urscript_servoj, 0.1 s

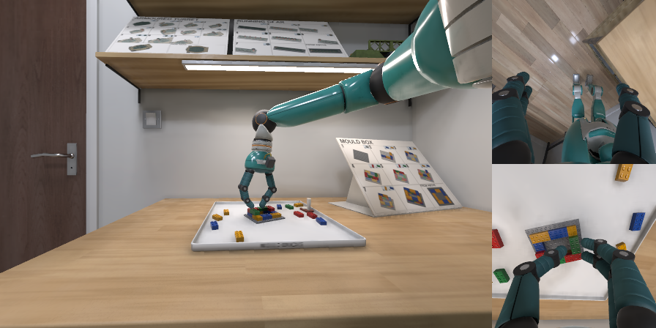R joints 104 104 -85 105 106 -73 -40, 468 -426 52, 6 9 -99, 45 88 11, 21, tips 0 -19 146, 12 18 147, -12 18 147. L joints 138 69 -85 103 -63 95 -26, 470 156 219, 0 0 -100, 0 -100 0, 126, tips 0 75 145, 12 -74 147, -12 -74 147. Torso joints 385. Base. Head -46 0. Camera 158 -64 162, 70 -72 0, -72 -70 0
servoj([1.8140, 1.8139, -1.4770, 1.8284, 1.8455, -1.2745, -0.7024]) # right
rq_move(213) # right
set_thumb([0.000, -0.019, 0.146]) # right
set_index([0.012, 0.018, 0.147]) # right
set_middle([-0.012, 0.018, 0.147]) # right
servoj([2.4022, 1.2116, -1.4753, 1.8045, -1.1052, 1.6576, -0.4514]) # left
rq_move(0) # left
set_thumb([0.000, 0.075, 0.145]) # left
set_index([0.012, -0.074, 0.147]) # left
set_middle([-0.012, -0.074, 0.147]) # left
set_torso([0.385])
set_base([0.000, 0.000, 0.0000])
set_head([-0.8003, -0.0014])

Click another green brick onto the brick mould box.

servoj([1.7719, 1.8911, -1.4853, 1.8554, 1.9038, -1.1489, -0.6182]) # right
rq_move(238) # right
set_thumb([0.000, -0.014, 0.144]) # right
set_index([0.012, 0.015, 0.146]) # right
set_middle([-0.012, 0.014, 0.146]) # right
set_base([0.000, 0.000, 0.0003])
set_head([-0.7981, -0.0013])
